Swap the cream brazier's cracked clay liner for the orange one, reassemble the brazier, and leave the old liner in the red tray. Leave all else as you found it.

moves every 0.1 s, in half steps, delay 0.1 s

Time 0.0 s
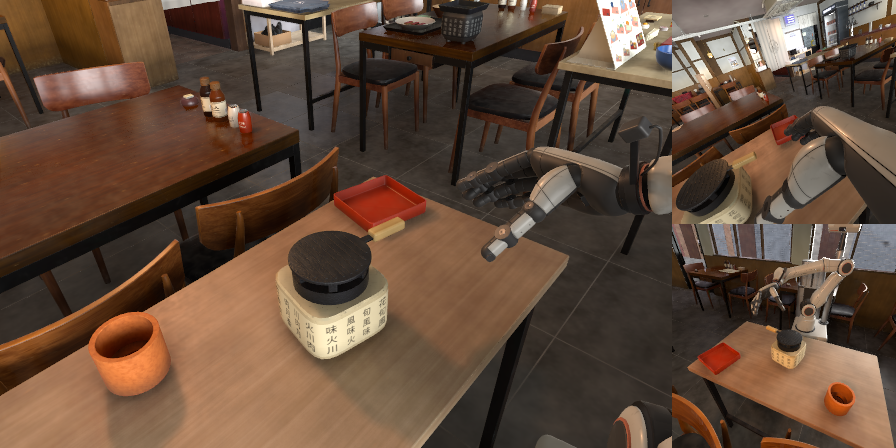C535 R550598398421561504503496600136t521485675i530648677m506649678r482650673l460647646e565547268

hold
Ri499500500m500498500
Ri497500500m500473498r500485502l500497502
Ri494500500m501437479r501441491l502469509
Ri493500499m502424446r502417458l509424494
Rm503447440r503432425l510415454
Rm502479459r502471436l506448436
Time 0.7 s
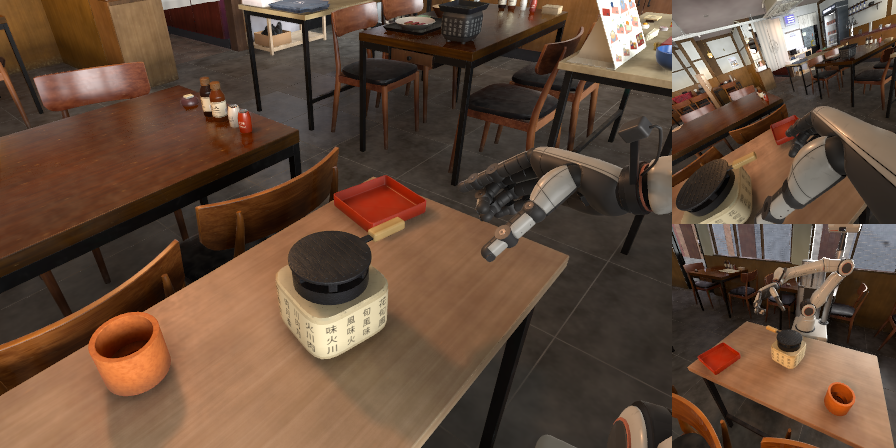C535 R550598398421561504503496600100t521484675i522644678m508566627r484561628l468567636e565547268

Rm501496485r501495468l501487452
Rm500499491l500502483
Rm500500493r501500497l501500495
R494494502501498498500l501500497
R488482502501496496500i500501500l501501496
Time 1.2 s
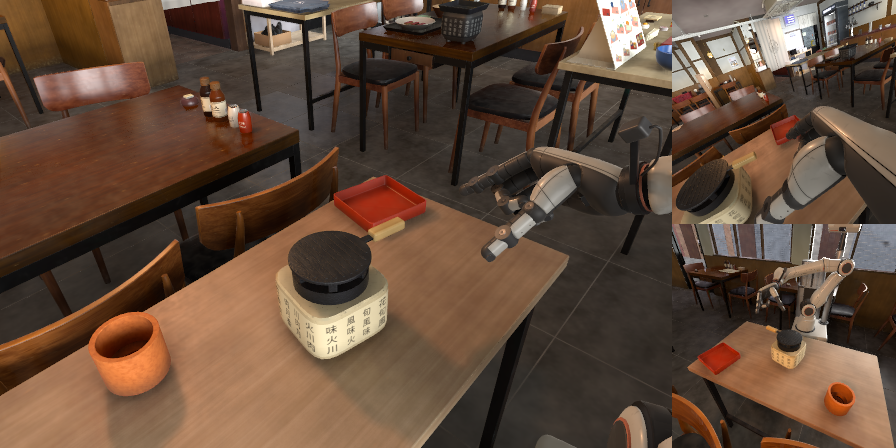C535 R550598398421561504502496600097t521484675i522643678m509562606r486557594l470554588e565547268

R486480502500496494500t500506501i500496500
R492490502501496496500t500511501i500490500
R496498501t500514501i500488500
Rt500513500i500489500
Rt500512500i500488500
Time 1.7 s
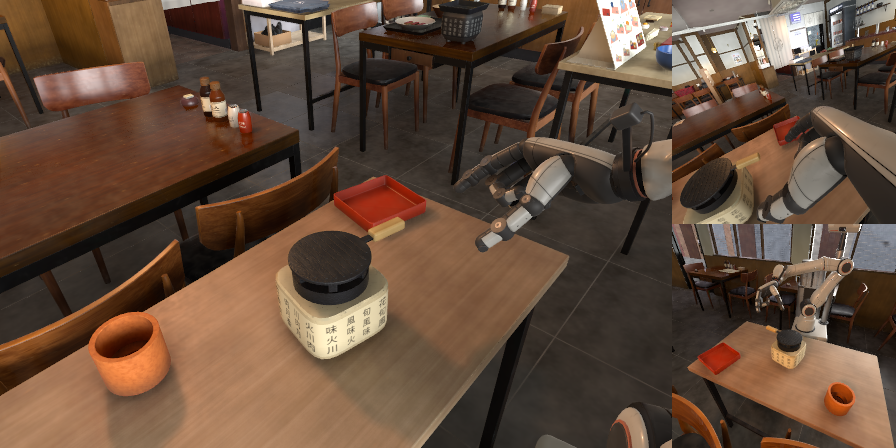C535 R548596399423564502499496600077t522498677i522631678m509562605r486557594l470555585e568547267

Rt500512500i500489500
Rt500513500i500489500
Rt500512500i500488494
Rt500509498i500488488
Rt500509493i501489481
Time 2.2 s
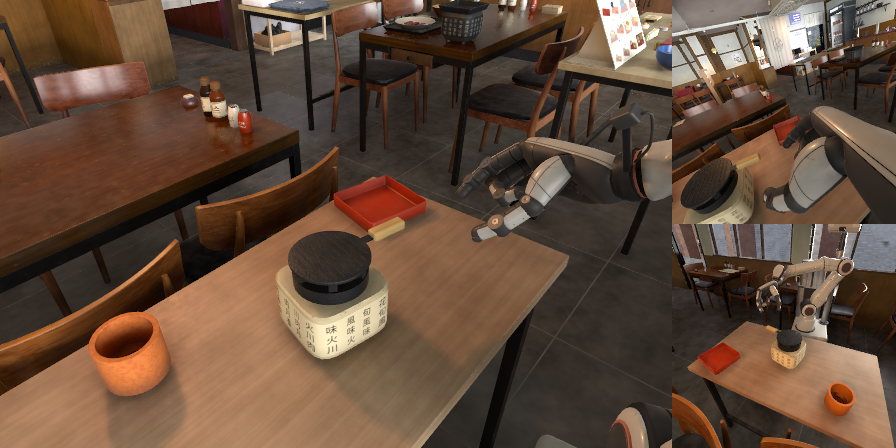C535 R548596399423564502499496600047t522517677i522610674m509562605r486557594l470555585e567547267

Rt500510485i501490485
Rt501508485i502491492
Rt500503491i501497497
Rt501505492i501497499
Ri500498500
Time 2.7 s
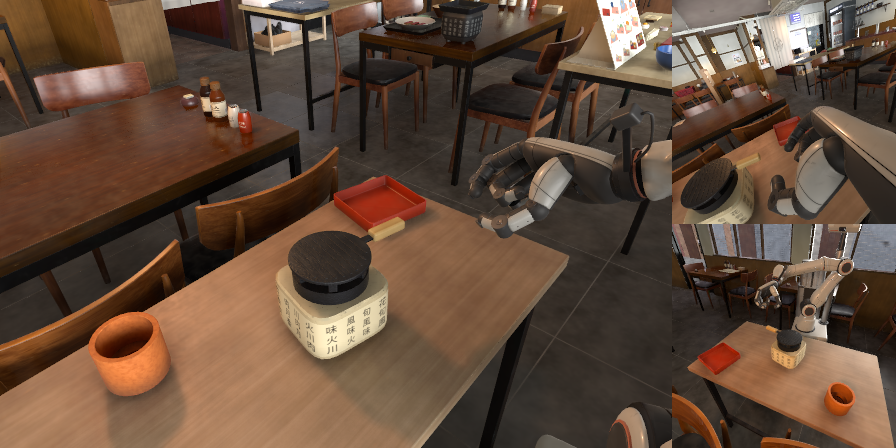C535 R548596399423564502499496600028t523530660i524597656m509562605r486557594l470555585e567547267

hold
Rt501502499
Rt501502500
R501500504500498500500t500502500i500499500l500500499
R504498507500492500500t500504499i500496499m500500498r500500498l500500498
R506498513500484500500t500501500i500499500m500500501r499500500l500500499
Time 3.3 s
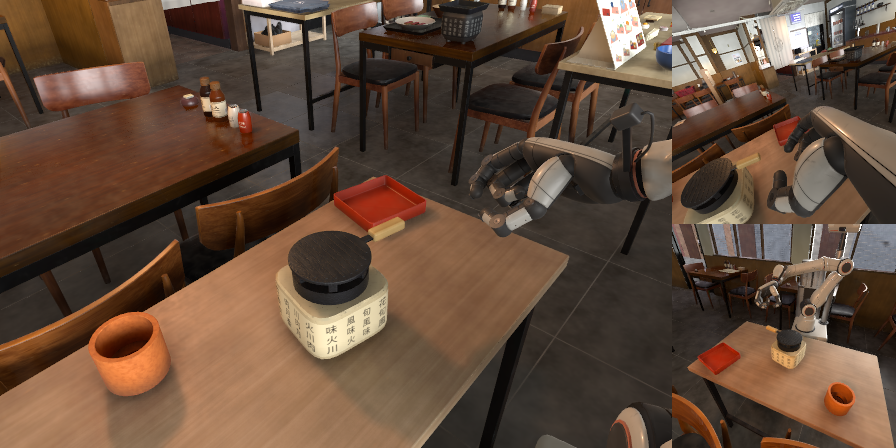C535 R548595399423564500497496600020t524536654i524594657m509562605r486557593l470555584e568545270

R508498521500476500500t500502500i500501500m500500501
R510498526500468500500r500500501l500500501
R510496526499466498500
R497496526503468495500
R473496521507470489500
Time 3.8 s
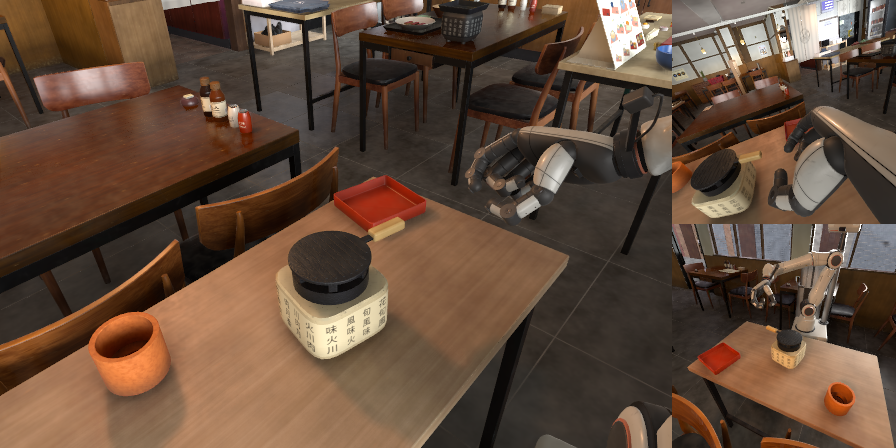C535 R550595404426565482472496596019t524538655i524595657m509562605r486557594l469555585e576535292

R449496517509474483500
R434494511514480477500
R426494505515486475500
R423494500517490474500
R420496497517492472500
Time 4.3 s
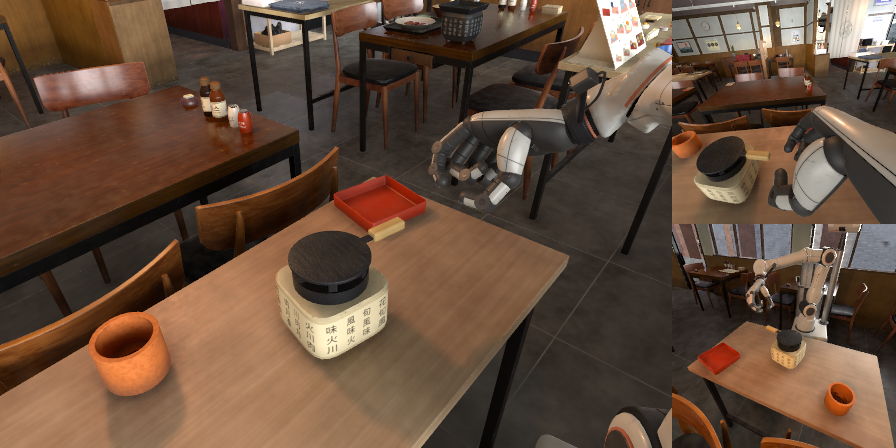C535 R536595407446580474451495587019t524538654i524595657m509562605r486557594l469555585e582535294

R420496490516494470500
R418498485516498470500
R421500482515502473500
R430504481514504477500
R449514484512504484500
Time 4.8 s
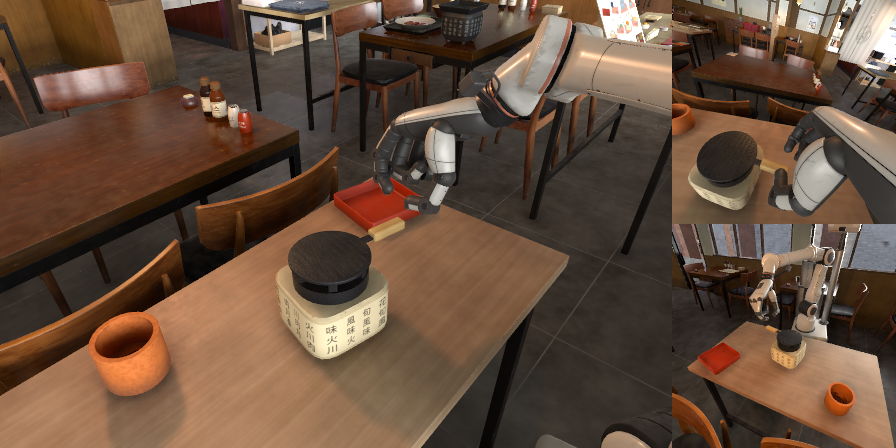C535 R516597404473595483446499584019t524538654i524595657m509562605r486557594l469555585e591535293

R467518489508504491500
R486516494503502497500
R498512499
R502506499
R500502500
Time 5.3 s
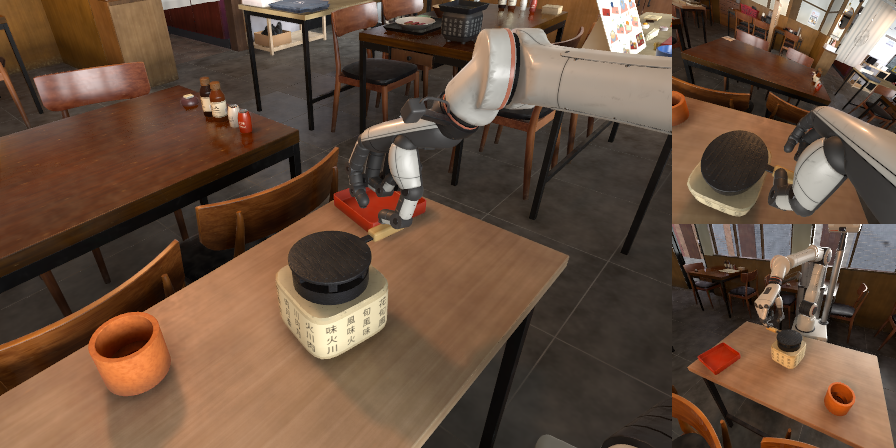C535 R510601403479597488447499585019t524538654i524595657m509562605r486557594l469555585e593535294

R500500500
hold
hold
R502514499
R502528499
R502536499502500499500
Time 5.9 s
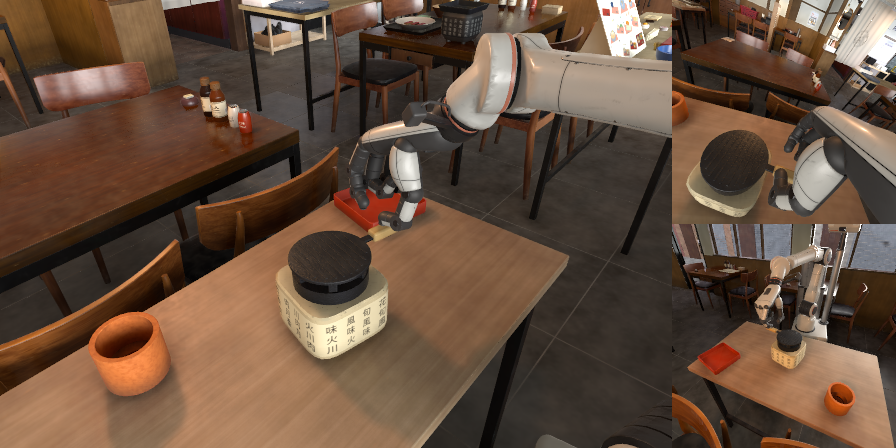C535 R510603403479597488447499585019t524538654i524595657m509562605r486557594l469555585e593535294

R502536499
R501534498
R502530499
R502518499
hold
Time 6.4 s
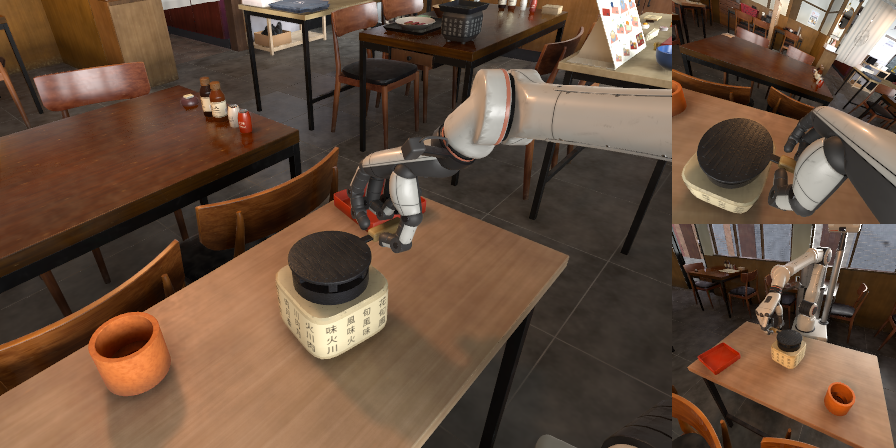C535 R510612402479597488447499585019t524538654i524595657m509562605r486557594l469555585e593535294

R500498500
Rt500503500i500497500
Rt500505500i500495500
Ri500495500
Ri501495500
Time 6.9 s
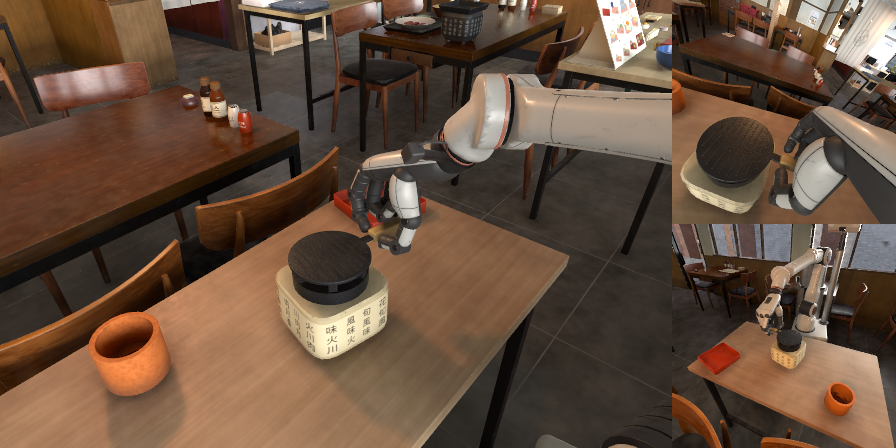C535 R510612402479597488447499585013t524542654i524591657m509562605r486557594l469555585e593535294

Ri501495500
Rt501502500i501494500
Rt500503500i500494500
Rt500503500i500494500
Rt500499500i500499499
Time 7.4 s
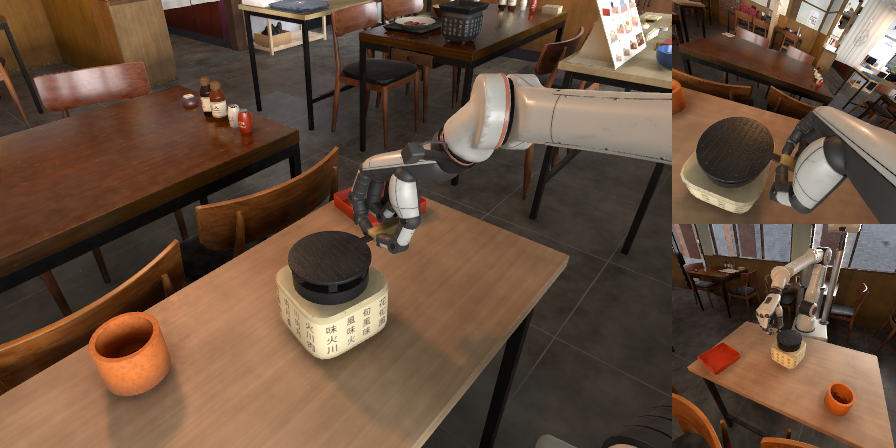C535 R510612402479597488447499585007t524545655i525585657m509562605r486557594l469555585e593535294

Rt501506497i502493496m500500498r500501498l501500498
Rt502514494i503486492m500499495r500500496l501501496
Rt502519491i503482489r500500496
Ri503483490m500500495r500500496l501501496
R502496499495498506500t502519492i504481490m500500495r500500496l501501497
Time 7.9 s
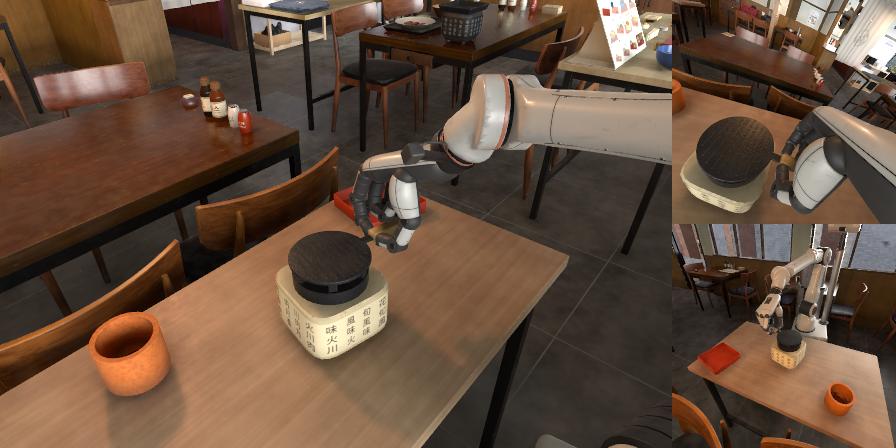C535 R510613402479597488447499585004t524546654i526583656m509561600r486557589l470556580e593535294

R502494499493498511500r500500496l501501497
R502484501489500518500m500500496r500501496l500501497
R502474499486500523500m500500496r499501496l500501497
R502466499487498520500
R500462500489498518500t502519490m500501496r499501497l500501497
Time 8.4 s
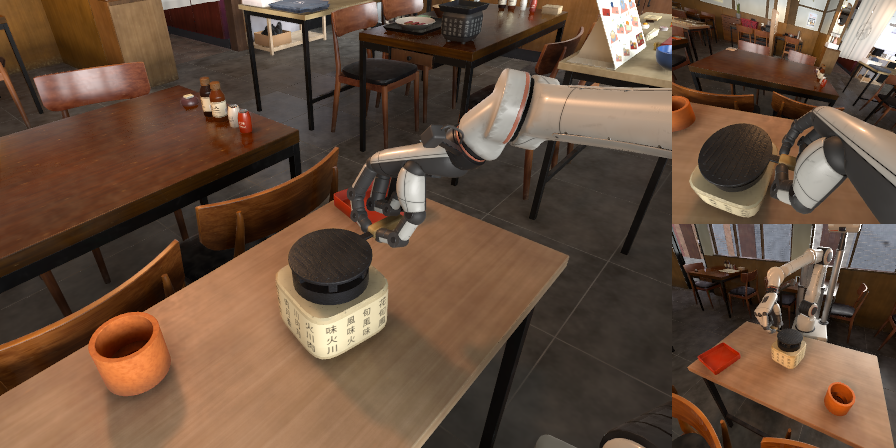C535 R510608402465591479447499585004t525546655i530582657m509561593r486558583l470558575e590535294

R502470501491500513500
R502478501494500508500
R502486499m500502498r500502498l500501499
hold
hold
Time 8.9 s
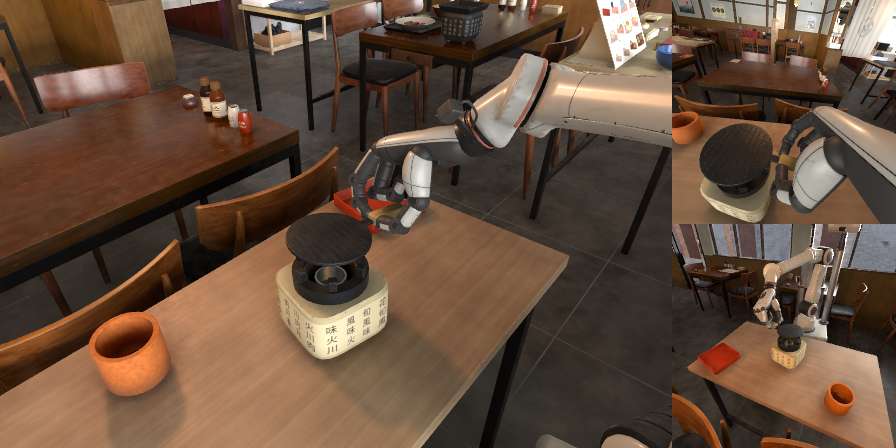C535 R510604402460588476446499584005t525546655i530582657m509564589r486561580l469560573e589535295

R500496500497500503500
Rt503520490r500501499
hold
R502492499499500504500
R502474499
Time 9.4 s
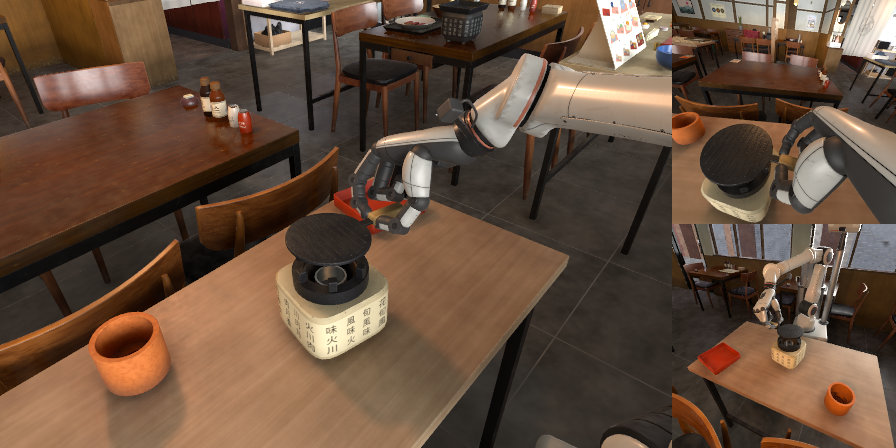C535 R510604402459588475446499584005t525546655i530582657m509564589r486562580l469560573e589535295

R504454501
R514428511498498501500
R525416520498496501500
R547422540498490501500
R565448556498486499500
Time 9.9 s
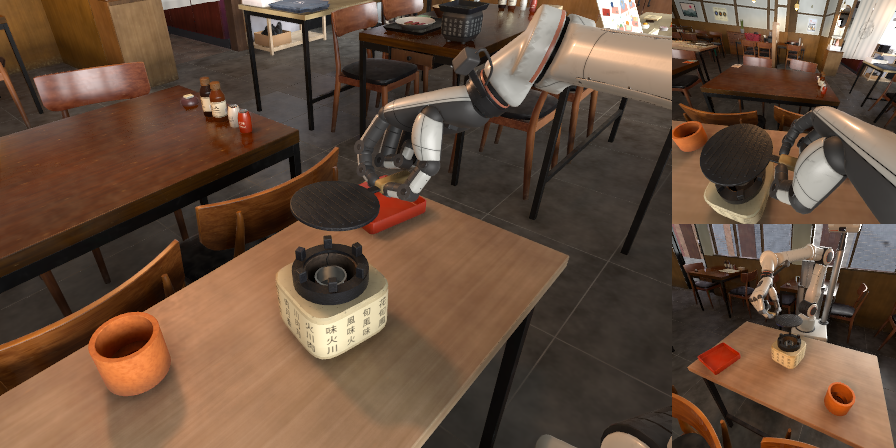C535 R516587406461588474444499583005t526546655i530582657m509564589r486562580l469560572e587534297

R574480566498484499500t504520490
R576506567499484498500
R571530562499484498500
R560546553498486499500
R549562544498490499500
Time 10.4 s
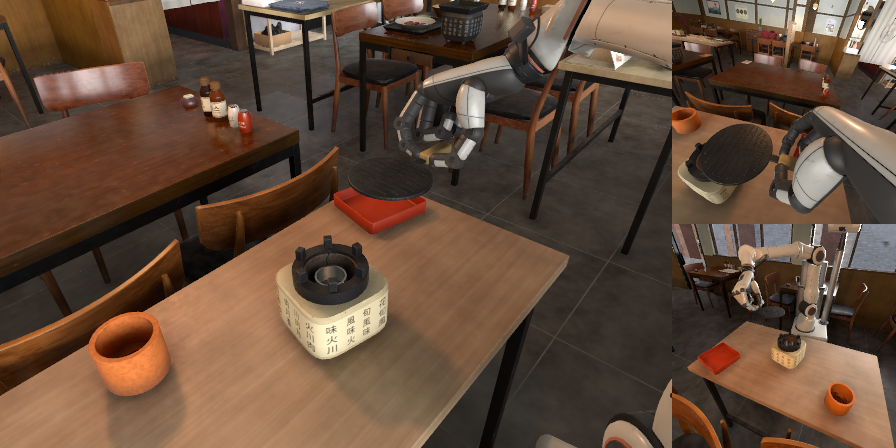C535 R536592424467589469432500573005t526546655i530582657m509564589r486562579l469560572e583533317

R539570534498492499500
R528572523499494498500
R520574517500496500500
R514574512
R511570507498498501500
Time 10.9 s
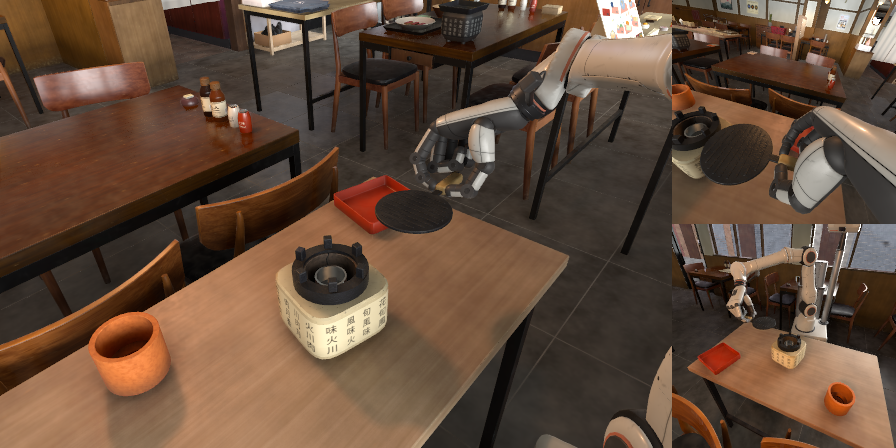C535 R542612429470590468428501570005t526546655i530582657m509564589r486562579l469560572e584534329

R507570504
R506570505
R504566501t504521489
R502564499
R500564500
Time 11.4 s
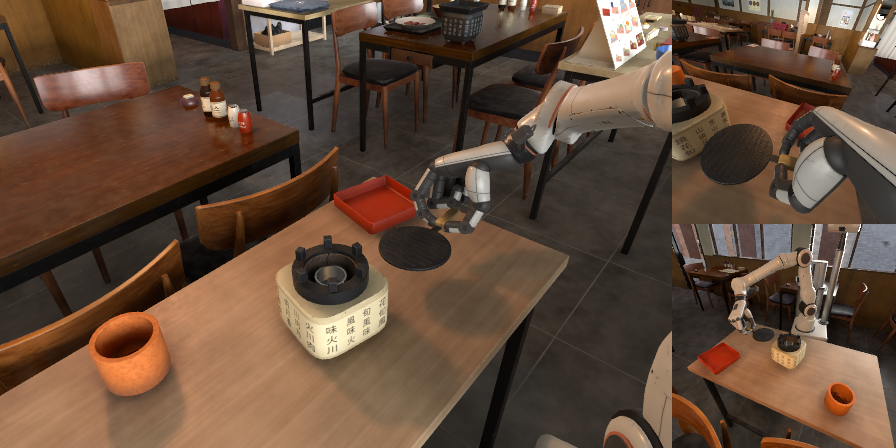C535 R543632430471590467428502569005t527546655i530582657m509564589r486562579l469560572e585536337

R500562500
R499550498
R501536498500500500500
R501520498504500499500
R499508498507500496500
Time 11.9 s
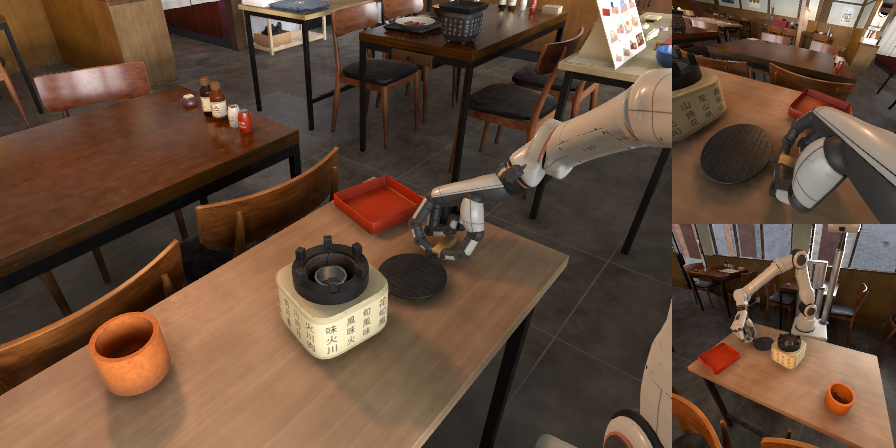C535 R543646430472591469428501569005t527546655i530582657m509564589r486562579l469560572e585537342

R499498498514500490500
R499496498516500485500
R499498496514500485500
R499498496512500490500t505520490
R499498498507500494500
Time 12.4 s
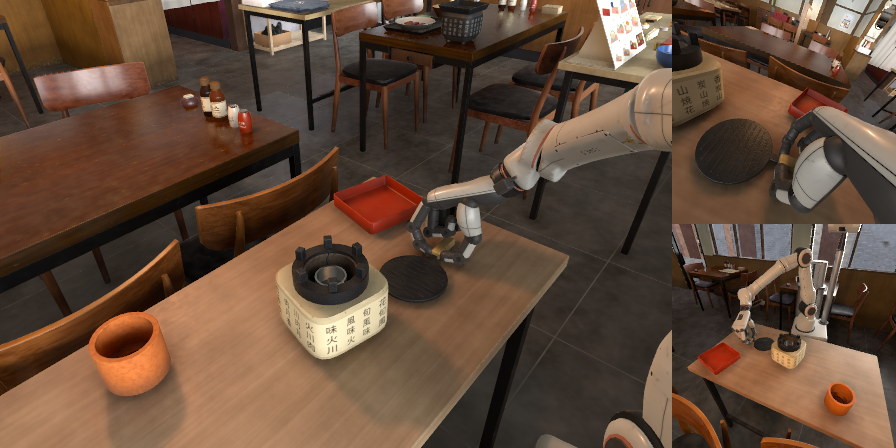C535 R544646431481596481428500569005t527546655i531582657m509564589r486562579l469560572e583535334

hold
hold
R501502498501500498500t504516493i499485492
Rt501505498i499495498
R499502498t500499500i500501500
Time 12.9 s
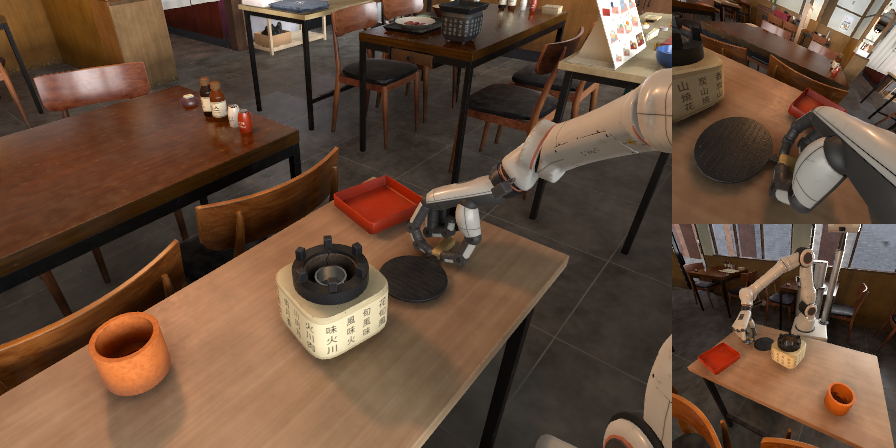C535 R544646431483597482428500569006t527546655i530582657m509564589r486562579l469560572e583535333

Rt500499500
Rt500499500i500502500
Rt500498500i500502500
Rt500494501i500507500m500499503r500499502l500499502
Rt498490500i497513499m500499508r500500505l500500504
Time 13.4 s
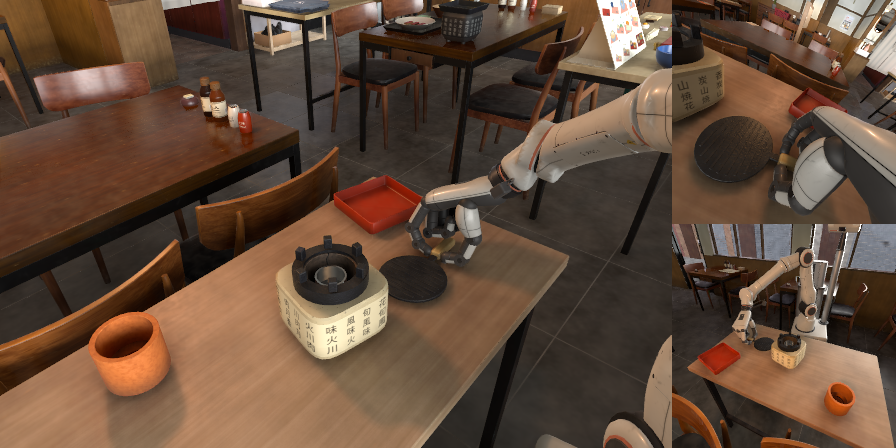C535 R544646431483597482428501569011t527543654i530586657m509564589r486561580l468560573e583535333

Rt497489501i494513499m500499508r500499506l501498505
Rt497491500i495507499m500500509r500495507l502497508
Rt497495501i498500501m500500508r500497508l501496505
Rt499501500i498500500m500499507r500498507l501498506
Rt500509499i499495499m500499502r500500503l501500502
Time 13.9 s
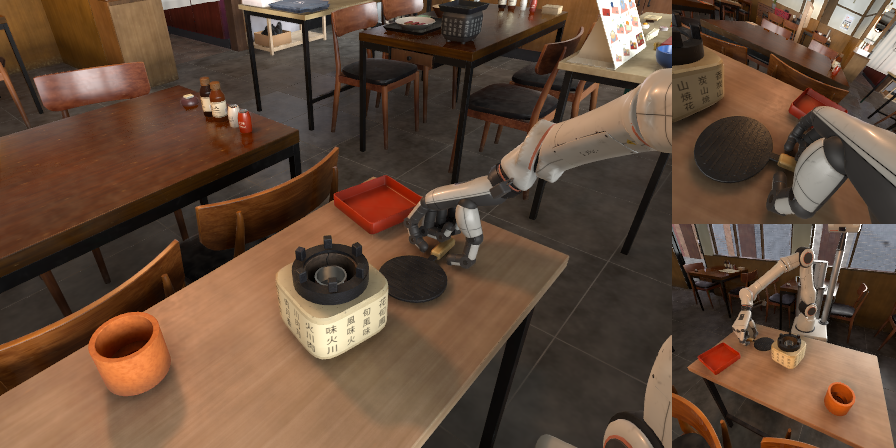C535 R544646431483597482428501569026t524533654i525597656m509562603r486557592l469555582e583535333

Rt501515496i501490496m500500496r500501497l501501498
Rt501516495i502487495m500500495r500500496
Rt501511497i501491497m500500495r500500496l501501496
Rt500492503i499507504m500499505r500500503l500500503
Rt499488505i498509505m500500507r500500503l500498504
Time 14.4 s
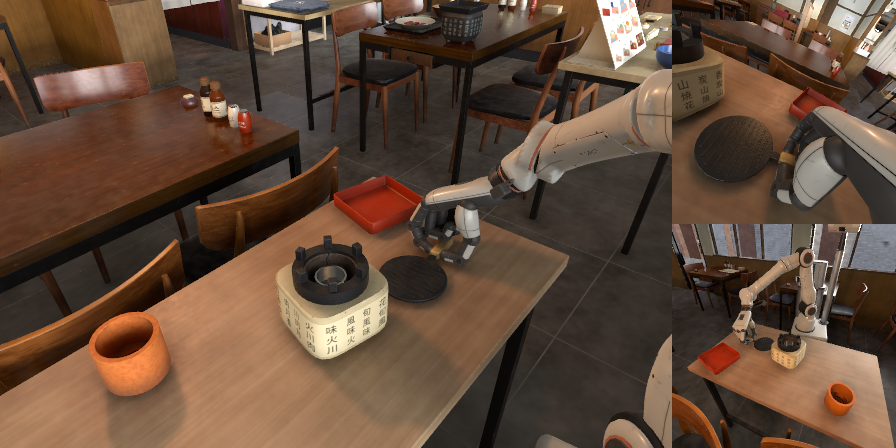C535 R544646431483597482428501569007t524547652i525588654m509561600r486557589l470556580e583535333

Rt499488504i498509504l500499504
R500488500t499496501i499504501r500500502
R501472498
R499446498t500501500i500499500
R499422496502498499500
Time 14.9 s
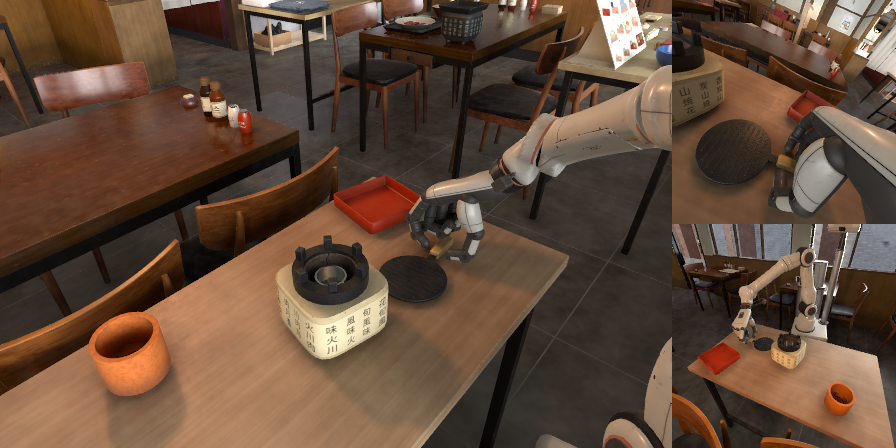C535 R544640431483597482428501569021t523537655i524596657m509562606r486557593l470555584e583534330

R493404492504496499500i500499500
R485396486504492499500t500501499
R474398476508486498500
R463406467511480497500
R454416457516476497500t500494500i500505499
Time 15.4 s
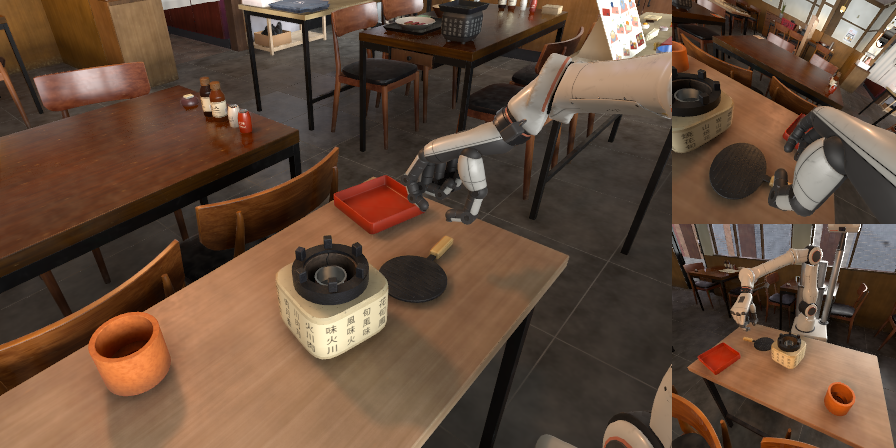C535 R538614426487598488421497562019t524538654i524596657m509562606r486557593l470555584e583533317

R449436455518472497500t497489509i498511509
R446452451518470497500t496487517i497515519
R446464453517470495500t498485519i498515518
R446474451520470496500t501483512i500510509
R448482453520470496500t501484505i500515503
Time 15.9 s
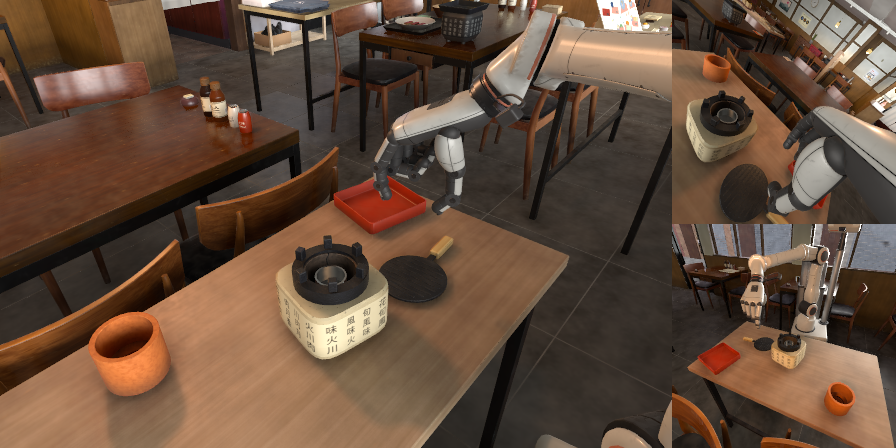C535 R524601415493600503408492537051t521517675i521616677m509562606r486557593l470555584e585533305

R448488453518470497500t501482502i500518501
R449492455518470497500t500482500i500519500
R451496454518470497500t501481499i501517499
R448498453518470499500t500485498i501514498
R449500455518472499500
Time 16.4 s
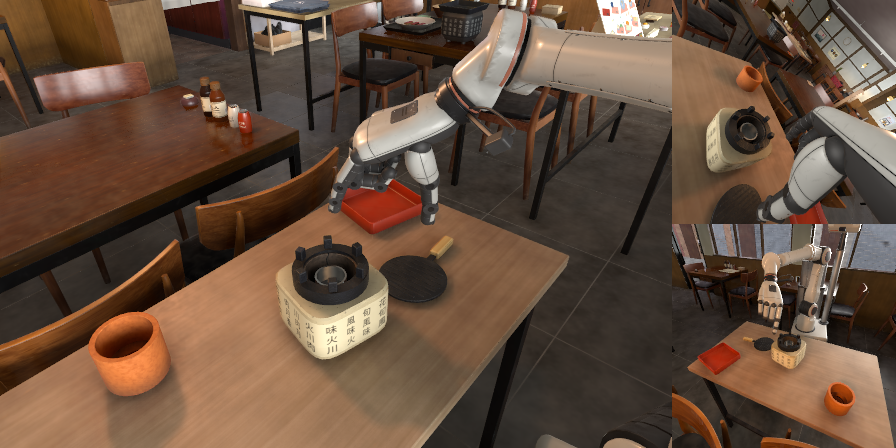C535 R510599403494598520401492508095t522488676i522646677m509562606r486557593l470555584e590534298

R448500453520470496500
R450500452520470496500
R450502452518470497500
R457506461514476498500
R464510469512480498500
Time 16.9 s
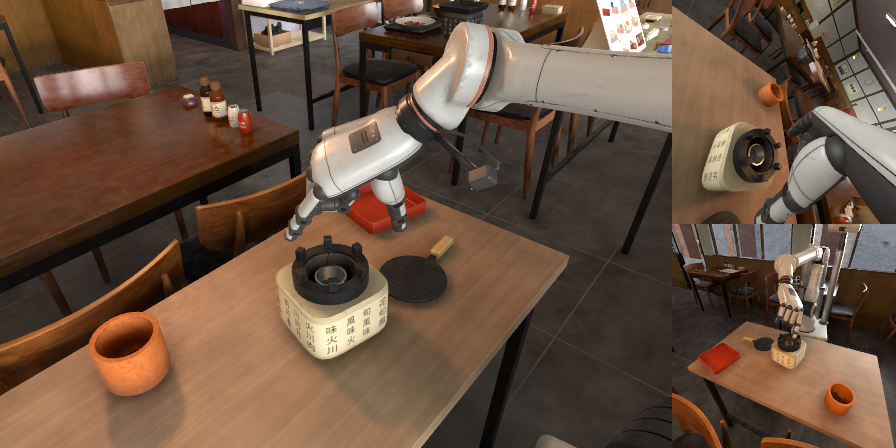C535 R496599392491593536402498480099t522485675i522648676m509562606r486557593l470555584e595535297

R477512480509486502500
R488512489
R497510497
R500506500
hold
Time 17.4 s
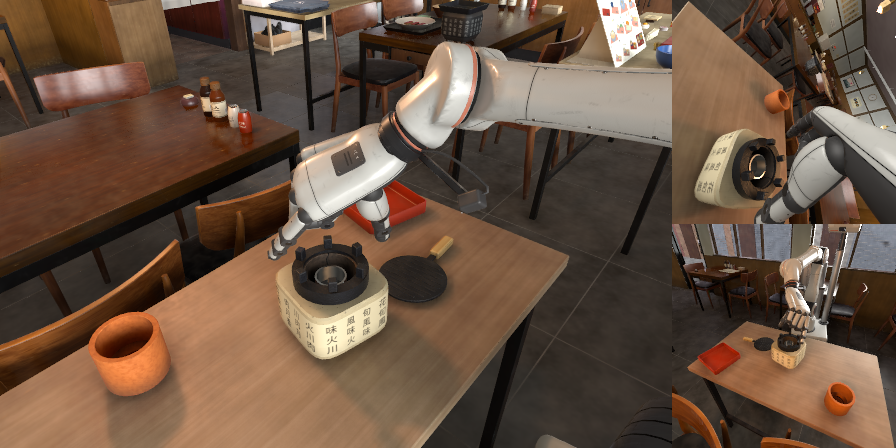C535 R493602389489591539403499474099t522485675i522648676m509562606r486557593l470555584e596535297

R500500500500498500500
hold
hold
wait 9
R502510499
R502522499
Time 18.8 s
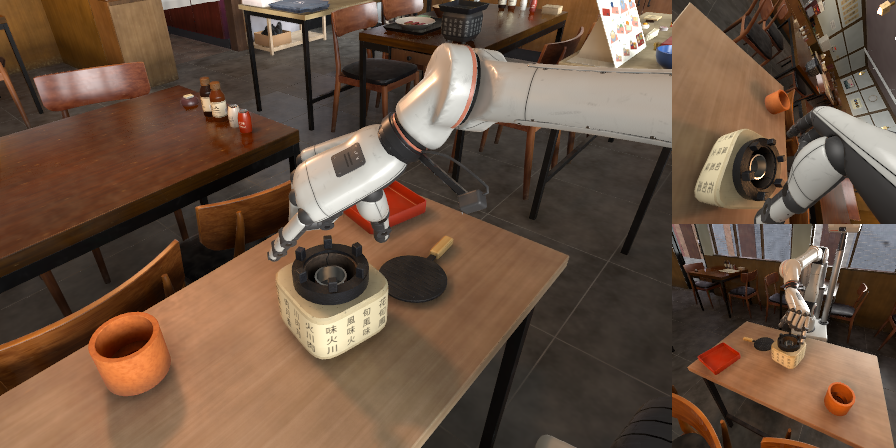C535 R493603389488591539404499473099t522485675i522648676m509562606r486557593l470555584e596535297

R502530499
R501530502
R502530501
R502530499t500508502i500491502
R502528499t500514502i500485502
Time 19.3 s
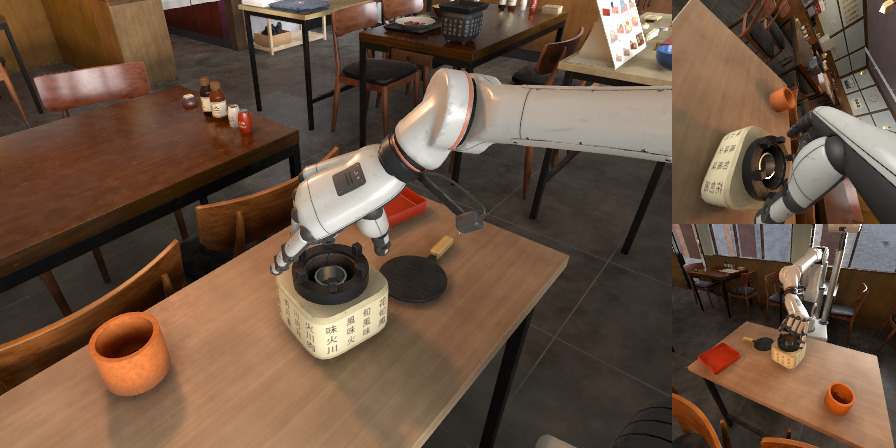C535 R493611389488591539404499473099t522485675i522648676m509562606r486557593l470555584e595535298

R500524500t500516501i500483501
R500512500t499511500i499488500
R502504499t500499500i500499500
Rt501508502i501490502m500500498r500500498l500500499
Rt501519502i501480502m500499495r500500496l501500496
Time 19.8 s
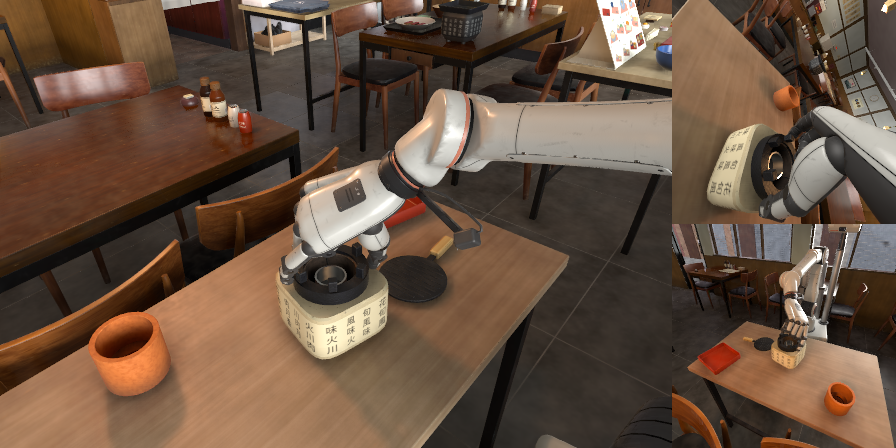C535 R493615388488591539404499473079t521498677i521634678m509562605r486557593l470555584e595535298

Rt501526502i501473502r500500496l501501496
Rm500500495r500500496l501501496
Rt502526501i502472501m500500495r500500496l501501496
Rr500501496
R501498502m500500496r500501496l500501497
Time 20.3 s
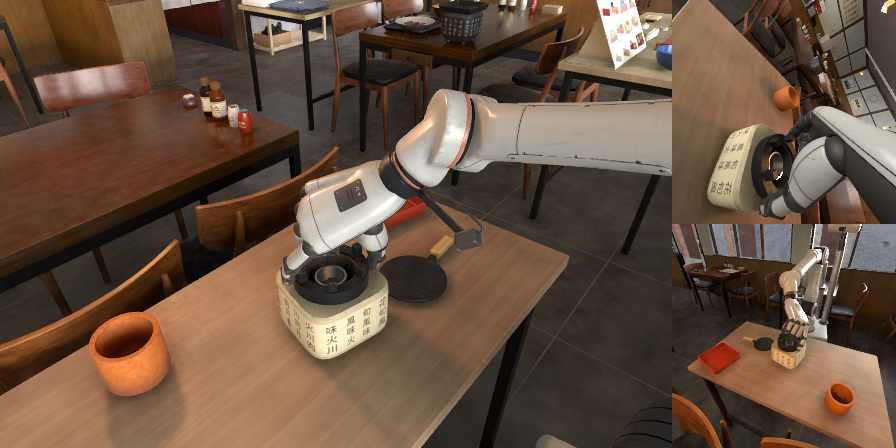C535 R493615388488591539404499473076t521499677i522633678m509561597r486557587l470557578e595535298

R501486502i501472501m500500496r499501496l500501497
R501470502
R501442502500502500500t499525501m500501496r499501497l500501497
R500422506
R499420532500504500500
